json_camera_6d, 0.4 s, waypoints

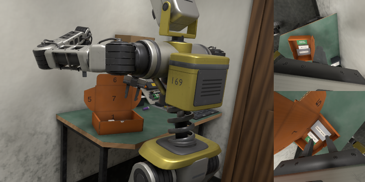R -31 31 1187, -23 89 39, 96 27 -7, 41. L -266 -85 1157, -7 88 48, -20 -48 85, 0. Base. Camera 1257, 8 -97 -21
{"right": {"position": [-0.031, 0.031, 1.187], "rotation": [0.167, -0.354, 0.920, 0.959, 0.274, -0.069], "gripper": 0.041}, "left": {"position": [-0.266, -0.085, 1.157], "rotation": [-0.978, 0.035, -0.206, -0.197, -0.480, 0.855], "gripper": 0.000}, "base": [0.000, 0.000, 0.000]}

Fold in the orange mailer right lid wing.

{"right": {"position": [0.043, -0.018, 1.207], "rotation": [0.647, -0.026, 0.762, 0.719, 0.352, -0.599], "gripper": 0.037}, "left": {"position": [-0.194, -0.095, 1.201], "rotation": [-0.933, 0.118, -0.340, -0.351, -0.512, 0.784], "gripper": 0.000}, "base": [0.000, 0.000, 0.000]}
